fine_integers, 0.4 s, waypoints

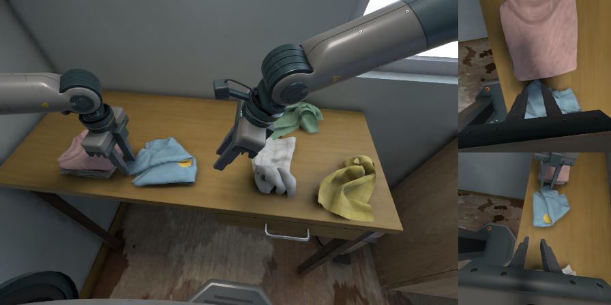R 436 68 977, 0 43 -91, 100 0 0, 31. L 462 353 866, 0 0 -100, 100 0 0, 35. Base. Head 7 53. Camera 129 11 1413, 60 7 -80, 12 -99 0
43639,6779,97660,-19744,-19797,-4379,3074,46180,35286,86591,-22254,-22163,9,3451,0,0,0,1219,9205

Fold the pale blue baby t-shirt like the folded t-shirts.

43576,6755,97676,-19745,-19800,-4375,3074,46157,35327,85429,-22252,-22174,-6,3451,-9,-22,0,1202,9188
